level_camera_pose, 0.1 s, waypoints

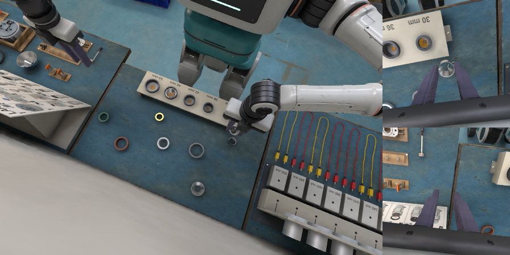R -352 558 397, 0 100 0, 91 0 -41, 32. L 179 635 180, 1 100 -1, 91 -1 -41, 35. Base. Camera 720, 3 96 28, 100 -4 0
R412639349500600500591500459032 L545659295501600499591499459035 B500500500

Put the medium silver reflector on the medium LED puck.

R412640349500600500591500459033 L530657308500600500591500459030
